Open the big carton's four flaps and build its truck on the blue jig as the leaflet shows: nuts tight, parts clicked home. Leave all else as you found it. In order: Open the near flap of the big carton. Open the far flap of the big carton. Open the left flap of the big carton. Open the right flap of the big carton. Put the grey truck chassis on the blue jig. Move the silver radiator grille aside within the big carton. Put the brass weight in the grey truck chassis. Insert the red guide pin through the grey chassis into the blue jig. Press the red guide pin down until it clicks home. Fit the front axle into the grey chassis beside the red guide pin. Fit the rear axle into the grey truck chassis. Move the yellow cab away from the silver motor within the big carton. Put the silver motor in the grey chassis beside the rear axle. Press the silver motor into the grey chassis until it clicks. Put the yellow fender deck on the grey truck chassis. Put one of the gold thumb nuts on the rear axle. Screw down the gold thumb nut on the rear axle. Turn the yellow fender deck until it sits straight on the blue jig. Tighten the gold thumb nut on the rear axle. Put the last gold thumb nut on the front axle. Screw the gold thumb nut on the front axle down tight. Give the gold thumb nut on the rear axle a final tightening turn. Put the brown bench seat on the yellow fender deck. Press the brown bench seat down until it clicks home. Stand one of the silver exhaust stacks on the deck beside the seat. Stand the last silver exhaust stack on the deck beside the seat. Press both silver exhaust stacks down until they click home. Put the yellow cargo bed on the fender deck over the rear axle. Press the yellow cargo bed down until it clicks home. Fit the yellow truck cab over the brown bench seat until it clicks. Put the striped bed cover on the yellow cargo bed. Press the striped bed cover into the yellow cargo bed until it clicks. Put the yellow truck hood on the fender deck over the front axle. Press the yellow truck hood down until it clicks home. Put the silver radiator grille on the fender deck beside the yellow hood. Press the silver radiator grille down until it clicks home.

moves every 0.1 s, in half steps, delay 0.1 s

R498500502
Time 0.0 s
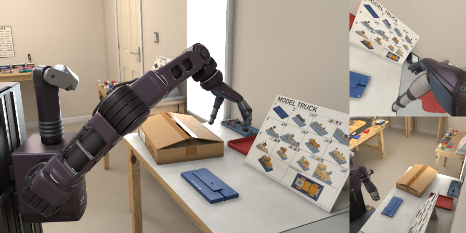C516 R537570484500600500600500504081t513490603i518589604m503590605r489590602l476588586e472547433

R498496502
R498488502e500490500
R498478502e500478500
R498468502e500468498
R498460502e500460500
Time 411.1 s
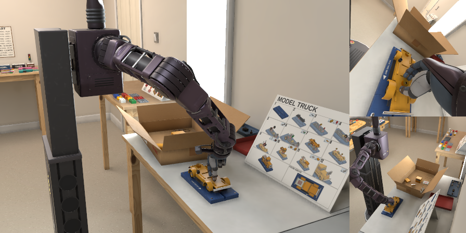C516 R531627517500600500487500599023t513523604i520558605m505558605r492535550l482533545e497537468

R500500502500408500500i500498500m500499500r500499504l501500504e553514546
R500500502498408500500i500498500r500500502
R500502502498416500500i500498500
R500504500498432500500
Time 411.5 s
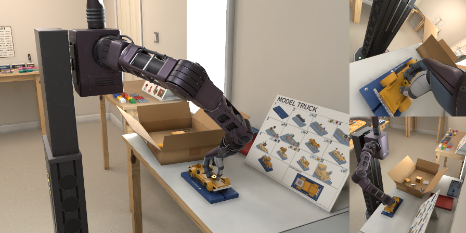C516 R532628517500600500429500571022t513522604i520557605m505557605r492534555l482533549e507539477

R498502500498462500500
hold
hold
hold
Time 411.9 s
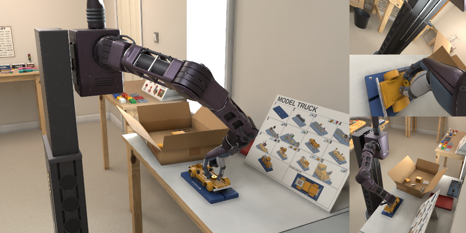C516 R532628517500600500415500552021t513522604i520556605m505556605r492534555l482533550e511541482

R498500502
Rm500501501
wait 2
Rt500504501i500495500m500496501
Rm500496500
Rt500504500i500495500m500495500
Rt500504500i500495500m500494500
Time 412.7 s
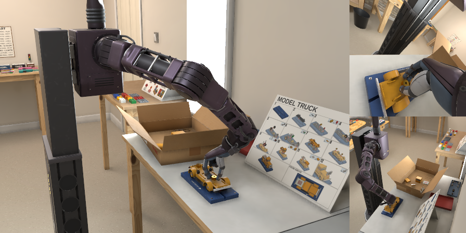C516 R532628517500600500415500552016t513524605i520553605m505553606r492534555l482533550e511541482

Rt500501500i500495500m500499500
Ri500495500
Ri500494500
Rt500505499i500499500m500497499
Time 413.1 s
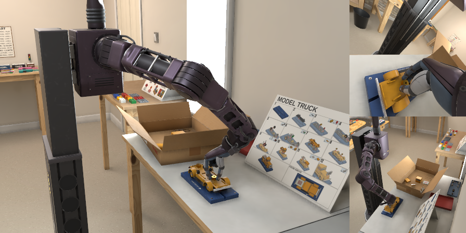C516 R532628517500600500415500552013t513525605i520548606m505552606r492534555l482533550e511541482

Rt500510497i499498498m500495498r500500499l500500499
Ri499498498r500500497l500500498
hold
R498500502500502500500t501508498m500495498l500500498
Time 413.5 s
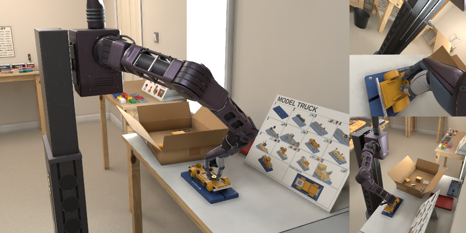C516 R532628517500600500415500552011t513526605i520548605m505552606r492534554l482533549e511541482

R498500502500504500500r500500498l500500498
hold
hold
Rr500501498l500501498
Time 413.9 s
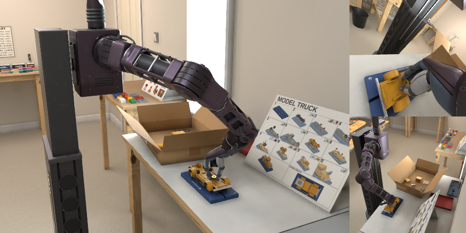C516 R532628517500600500416500554011t513526605i520547605m506551605r492534551l482533546e511541481

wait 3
R500500502500502500500t501511497i499495498m499494498
R500500502500506500500t502521492i498490496m499489495
R498500502500508500500t504531485i496485493m499484492r499500499
R498500502500510500500t505534482i496483492m499482490r499501498l500501499
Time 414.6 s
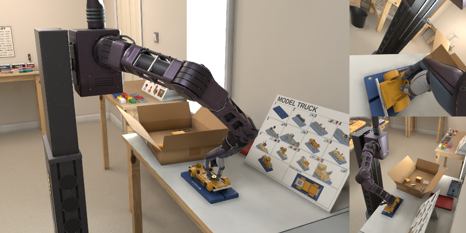C516 R532628517500600500417500555009t513527605i521547605m505551605r492535550l482534545e511541481

R498500502500518500500t505534482
R501500504500528498500t501533481i499485492m497481489l500501499
R504502501500542498500t500525483i500485492m499483491l500500499e484492480
R506502501500552500500t500527480i499482490m499483489r500500499
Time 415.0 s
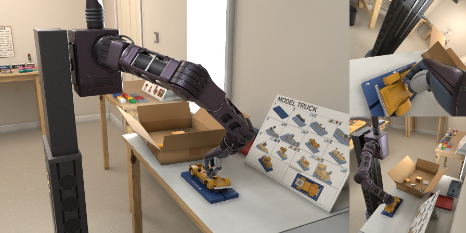C516 R531628518500600500424500565000t519542600i516543603m505546603r491536548l482535544e509541479

R506502499500556500500t500526480
R506502497500550498500t500527480i497478489m499482489
R505502495502530498500
R505502495502512498500t500526480i496477488
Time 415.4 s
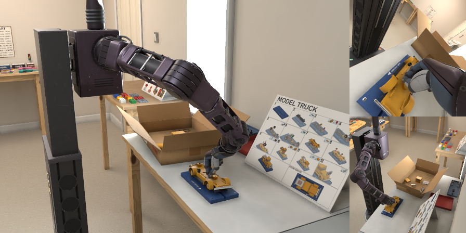C516 R531628518499600500452500588000t519543599i519547605m505546604r491536547l481535543e504539474

Rt500526480i495475487m499480488
hold
Ri494474487
R505502495t500521485i494477489m499484490
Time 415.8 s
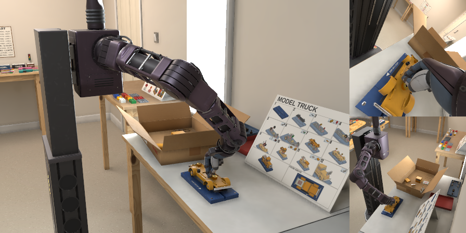C516 R531628519500600501456499590000t518545599i521548606m505544604r491536547l481535543e503539473

R504500499t499515491i495481492m499487493r500501499
R503500504t498512494i496483493m500489495
R501498504t498510495i496485494m499491495
R501496504t498509496i496486495m497492496
R500492502t497508496m497493496
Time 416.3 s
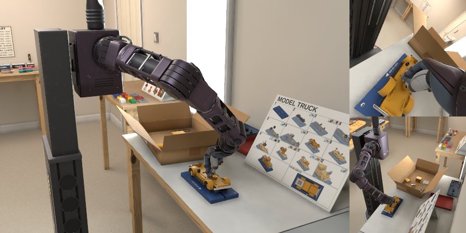C516 R531628519500600501457499590000t518543600i520547606m507544604r491536547l481535543e503539473

R500490502t497507497i497487496
Ri497488495m500494497
R500496500t499506498i497489496m500497499
Rt500507497m500496498
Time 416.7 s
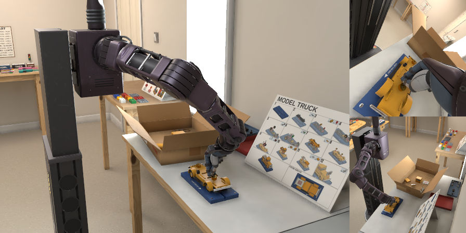C516 R531626519500600501457500590000t515541601i521545606m505541603r491536547l481535543e503538473

hold
Rt500506497m500496498
R500496500498498500500t500500499i499495497m500501499r500500501l501500501
R502494498498494500500t499488502i500505499m501509501r500498505l500499503
R501494496500484500500t498481503i501513500m501515501r500499506l501498505
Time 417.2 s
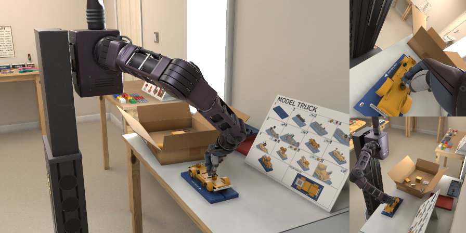C516 R531626519500600500456500590000t514541601i520545606m505541603r491536547l482535543e503538473

R501494496500472500500t498481503i501512500m501515502r500498507l501498506
R501496496500462500500i499508500m500509501
R503498495500456500500
R502500498500452500500r500500501l500500501e529502527
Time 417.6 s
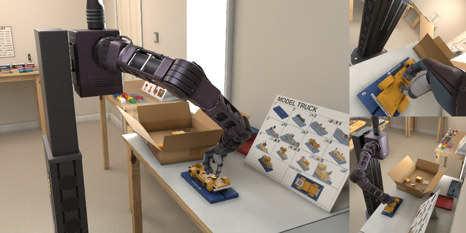C516 R531625518500600501438500578022t513522604i520557606m506557605r492534555l482533549e505539475

R500500500498454500500r500500501
R500498502498464500500
R498500500500476500500
R498500500500486500500
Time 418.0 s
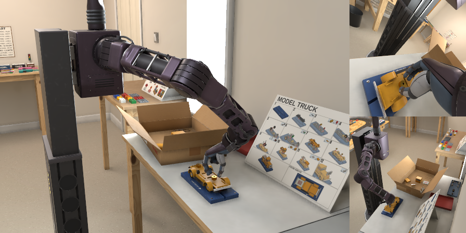C516 R532625517500600500418500557024t513521604i519557605m505557605r492534555l482533550e510539480

R498500500500492500500
hold
hold
R498506502i500499500
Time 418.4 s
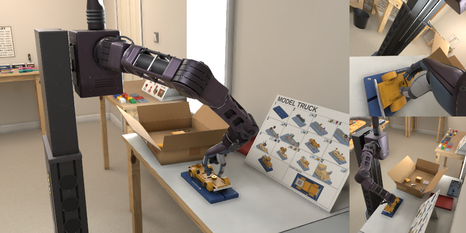C516 R532625517500600501415500552024t513521604i519557605m505557605r492534556l482533550e511539481

R498512502t500505499i500497499m500497499r500500499
R498512502t500500501i501500500m500499500r500499500
R498510502t500505499i500498499m500497499r500500499
R498508500t501509498i500495499m500496499r500500498l500500498
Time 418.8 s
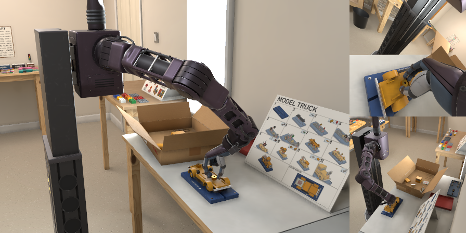C516 R532627517500600501415500552020t513523604i520556605m505556605r492534555l482533550e511540481

R498504500t500499500i500500501m500500501r500501500l500501500
Rt500497501i500502501m500502501r500500501
Rt500495501l500500501
hold
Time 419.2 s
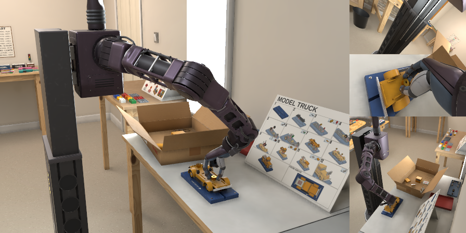C516 R532628517500600501415500552019t513523604i520555606m505554605r492534555l482533550e512541482

Rt500499500m500503501
Rm500503501
Rm500504501
R498500502
Rt500505500i500494500m500497501
hold
R498500502498502500500t500505500i500494500m500496501
Rt500505500i500494500m500495500
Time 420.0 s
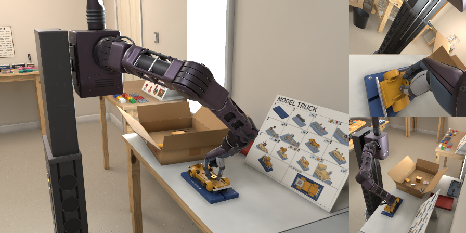C516 R532628517500600501415500553014t513525605i520551606m505552605r492534555l482533550e512541482

R500502500500502498500t500499500i500494500m500500499
Rt500502499i500498499m500498499
Rt501507498i499497498m500496498r500500499l501500499
Rt501513496i499496497m500494498r500500497l501500498
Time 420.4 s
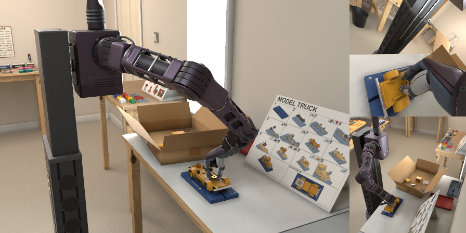C516 R532628517501600500416500554012t512525605i520549606m505551605r492534555l482533550e511541481

Rt501513496i499495498
R498498502500504500500t502515495i499493498m500492497l501500498
R498498502500524500500t503524490i497488495m499487494r500500498l500500498
R496500503500546500500t504530485i497485493m499484492r500500498
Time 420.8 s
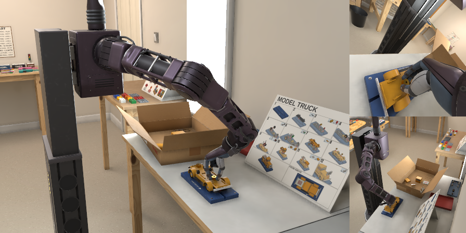C516 R532629517501600500417500556010t512527604i521548605m506551605r492534553l483533548e511541481

R496500503500562500500r500500498l500500498
R498498502500568500500t507530485r500500498
R498498502500570500500i495488495m496483491r500500498l501501498e466486467
R498498502500572500500t510527488i495491496m495484492r500500498
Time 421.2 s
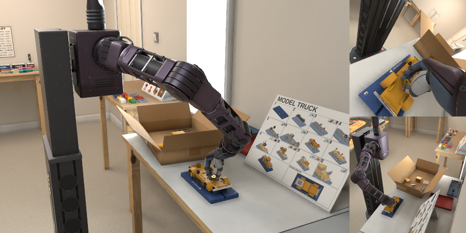C516 R532629517500600500449500586007t508529603i522545604m509552605r492533550l482533546e506540475

R498500502500568500500t513528486i496491496m495482491r500501498l500501498
R500500502502558500500t513530485
R502500502502536500500i499495498m500481490
Rr500501499l500501499
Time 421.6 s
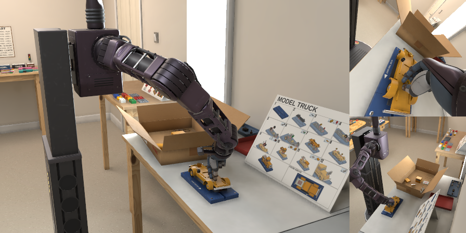C516 R531628517500600500491500600004t509530603i519541602m502552605r492534548l482534544e499538469

R501500504m501479489
Rm497477488
Rt503523488i498492496m496477488r499501499
Rt498517491i497487494m499483492
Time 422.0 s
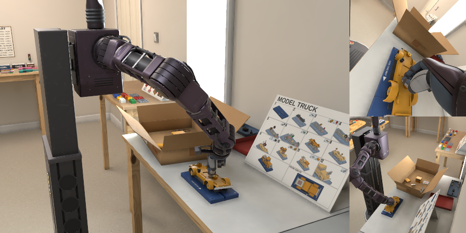C516 R531628518500600501494499600000t519542599i519545604m505549605r492535548l482535543e498537469

hold
R505502493498500498500t498515492i498486494m500486493
R503502493t496505497i499492496m499492495r500500501l500500501
R501500494t494489503i499503499m499502498r500499503l501499504
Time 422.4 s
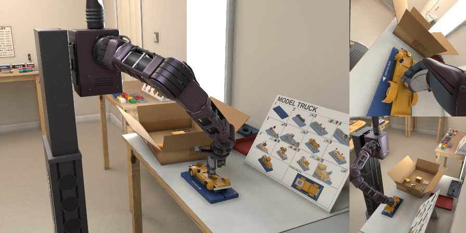C516 R531628518500600501494499600000t519543599i523546605m507548605r491536547l482535543e498537469

R501500494500498498500t493479505i497511501m498508500r500498507l501497505
R505500495500496498500t494478505i499510501m499509500r500499505l501498506
R506502497498494500500t494477506i500509501m500508501
R503500504498492500500t496486502i499506500r500500502l500500502
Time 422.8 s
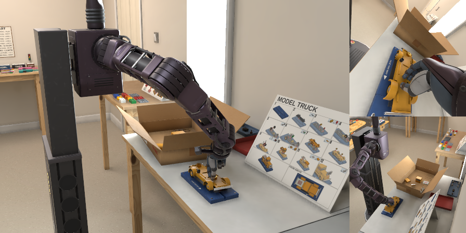C516 R531628517500600500493500600017t514526604i521555605m505557605r491534553l482532548e497537468

R501494504500488500500t499496501m500501500l500500501
R499490504500480500500t500501500m500499500r500500502
R498488502500464500500m500498500
R500488502500448500500
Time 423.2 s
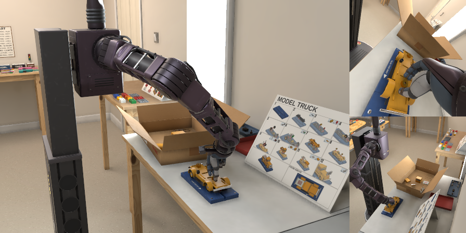C516 R531627517500600500481500598026t513520605i519558605m505559605r491534555l482533550e499537469

R500490502500438500500i500499501e531502525
R500494502498436500500e536504530
R500496502498438500500
R500498500500442500500i500499500
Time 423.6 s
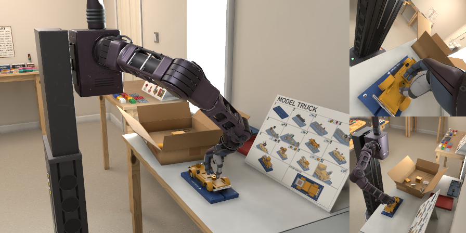C516 R532625517500600500441500581024t513521605i519558606m505558605r491534555l482533550e504538474

R500498500500450500500
R498500500498460500500
R498500502498474500500
R498500502500484500500
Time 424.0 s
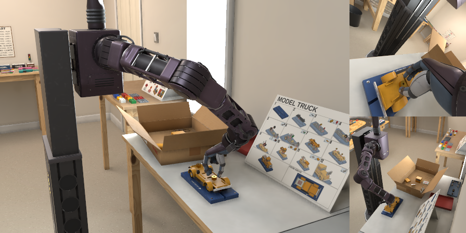C516 R532625517500600500418500557024t513521605i519557606m505558605r491534555l482533550e509540479

R498498502500492500500
hold
R498500500500498500500
R498500500
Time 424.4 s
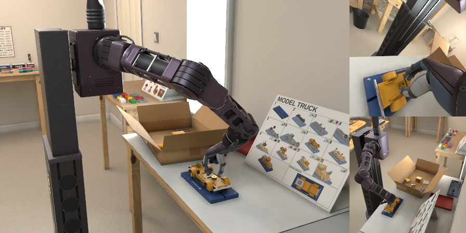C516 R532625517500600500415500553024t513521605i519557606m505558605r491534555l482533550e510540480

hold
hold
R500506502t500501500i500499500m500499500
R500512502
R501514504
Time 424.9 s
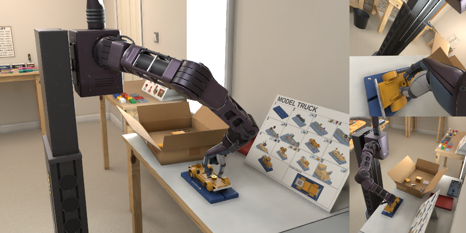C516 R532626517500600501415500552023t513521605i519557606m505557605r491534555l482533550e511540481

R499510504t500501500m500499500e508500509
R498506502
hold
R498502500
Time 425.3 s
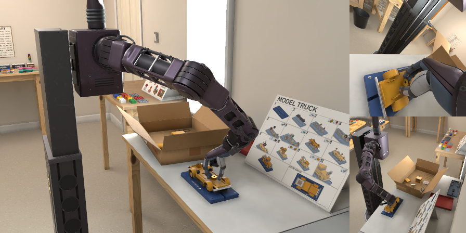C516 R532628518500600501415500552021t513522605i519556606m505555605r491534555l482533550e512541482

hold
Rm500502501
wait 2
R498502502498502498500t500505500i501493500m500496501
R498502502498506498500
R500502502500510500500t500506500i500493500m500496501
R500502502500518500500t500501500i500492499m500497500
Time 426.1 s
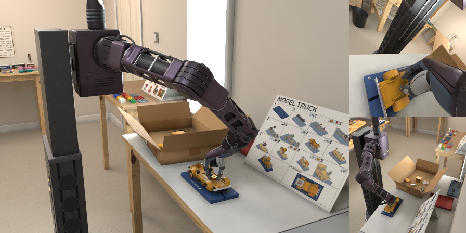C516 R532628518500600500416500554013t513525605i520551606m505551605r491534555l482533550e512541482

R500500502500528500500t500502499i499497499m500499499
R500500502500532500500t500507498i499495498m500497498r500500499l500500499
R500500502500522500500t501512496i498495498m500496498r500500497l500500498
R500500502t502512497m500495498l501500498
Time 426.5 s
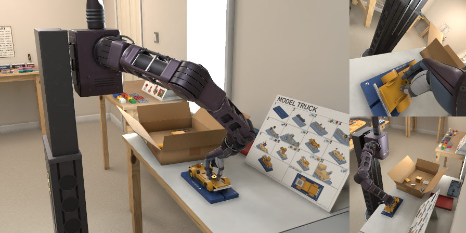C516 R532628518500600500428500569011t512526604i521549606m505551605r491534555l482533550e509541479

Rt503511497l501500498
Ri499493498m499494498r500500498l501501498
Rt504511496i498493497r500500498
R500500502500506500500t505520492i497488495m499490495r500500498l500500498
R500500502500518500500t506531485i496484492m499485492r500500498l500500498
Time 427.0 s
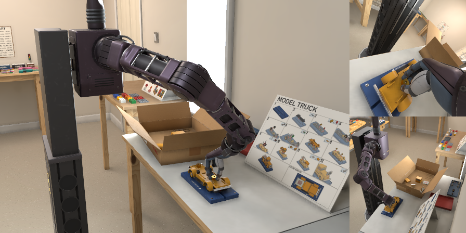C516 R532629518500600500429500570010t511527604i521549606m505550605r491534551l483533547e509541479

R501500504500532498500t507533483i496482492m499484491r500500498
R501500504500544498500r500501498l500501498
R500500502500552500500i496484493r500501498
R500498500500554500500t510532483i494486493m498483491
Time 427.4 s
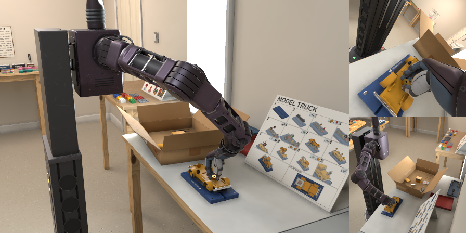C516 R532629518500600500448500585006t509529604i523545605m507550605r492534549l482534544e506540476

R500498500500550500500t510525489i494490495m496485493r500501498l500501499
R500498502502546500500t512525488m497484492
R498500502502534500500t513527486i493486493r500501499
Rt513530484i494484492m502484491
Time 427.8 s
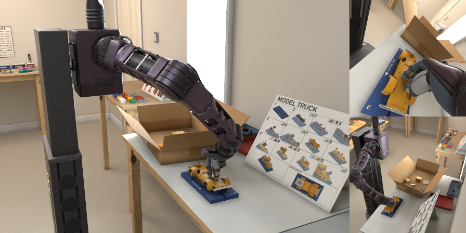C516 R532628517500600500480499598006t511530603i522547605m502549605r492535547l482535543e500539471

R501500504i494482491
Rt509530484
hold
R499498504498502500500t509534479i492482490m498480488
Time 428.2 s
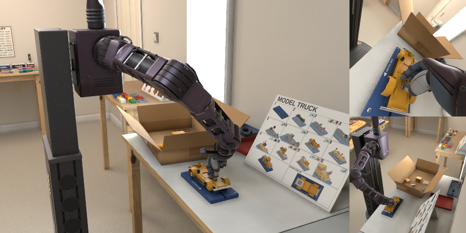C516 R532629517500600501484499599005t512530603i523545604m505551605r492536547l482535543e499538470

R500500502498510500500t510538475i492480489m498477486
R500500502500520500500t510538474i492479488
R500500502500534500500m498476485
R500500502500546500500m499475484
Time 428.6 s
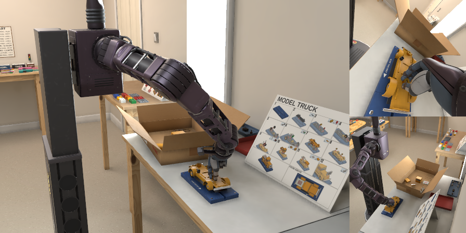C516 R532628517500600500494500600004t511532603i522545604m504552605r492536547l482535543e498538469

R500500502500546500500
R500500502500540500500t514536475i495483490m499473483
R500500502500524500500
Rt517536475m499471482
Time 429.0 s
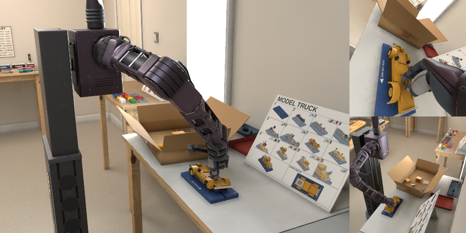C516 R532628517500600501523499597002t506533602i520541603m504554606r492536547l482535543e494536466

hold
Rt519536474i496485491
hold
Rt511521490i497492496m500484492
R500500500498498498500t499500500i500499500m500499500
R498500498498496498500t500498500i500502500m500502500
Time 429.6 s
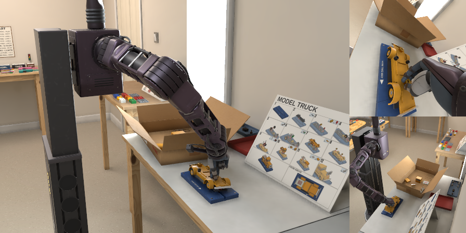C516 R532628517500600501525499597003t506533602i520542603m504554606r492536547l482535543e494536466

R498500498500494500500t501496500i501504500m500503500
R498500500500494500500t503490500i501512500m500507499r500500501l500500501
Rt505489502i501514501m501506499r500497503l500499503
R501498504498496500500t506491502i499516501r500498505
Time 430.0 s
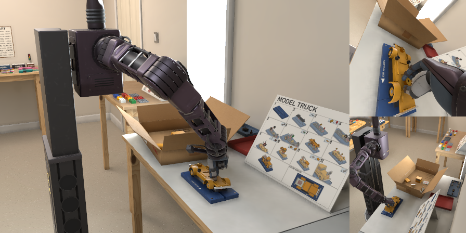C516 R531628517500600501521499598015t506527602i521548603m504560606r492536548l482535543e493536466

Ri498512501m501499500r500499503l501498504
R501488504t503499501i499504501m501495500r500500502l500500503
R499472504t502506500i500500501m500498499r500500504l501499504
R493466517500504500500t502516496i500492499m500495498r500500502l500500501
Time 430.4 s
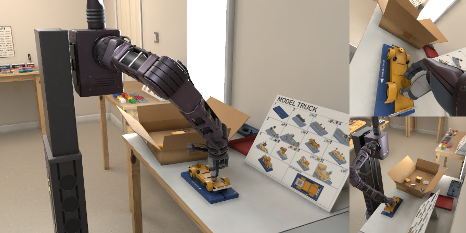C516 R532627517500600500520500598028t512520604i520561605m505560605r492534552l482533548e494536466

R483472540500510500500t503525491i499487497m500492496r500501499l501500498
R475484555500514500500t500499500i500500501m500499500r500500502l500500501
R474492561500514500500t499487504i500504502m500501502r500500502
R475498563500514500500r500500502l500500501
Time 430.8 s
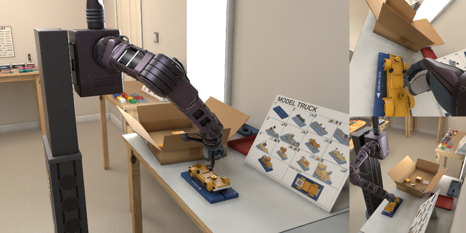C516 R528622525500600500527500596006t514535600i519554604m505555603r492534554l482533548e492534464

R473500564500516500500i500502500r500500501l500500501
R471500564500516500500
R474502561502516500500t500499500
R482510546502512500500
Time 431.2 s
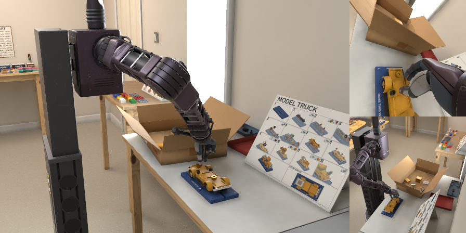C516 R523622537500600499537500593024t512521605i520558605m505557605r492534555l482533550e495536467

R489516530502508500500
R495512515500504500500
R499506504
R498502502
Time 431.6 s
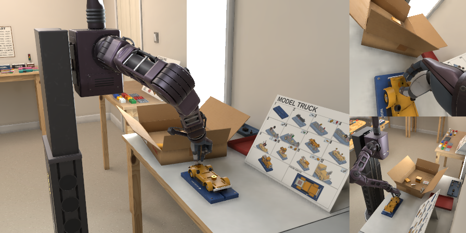C516 R521624543500600500541500591024t512521605i520558605m505557605r492534555l482533550e498541470

hold
hold
hold
R500508502t500501500i500498500m500499500
R500516502
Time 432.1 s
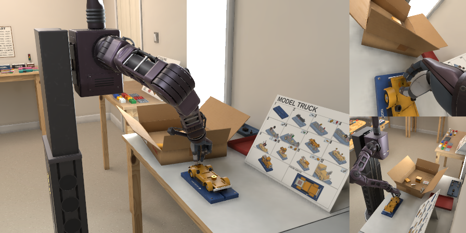C516 R521625543500600500541500591024t512521605i520558605m505557605r492534555l482533550e498541470

R498516502
R498512502
R500506502
R500504502
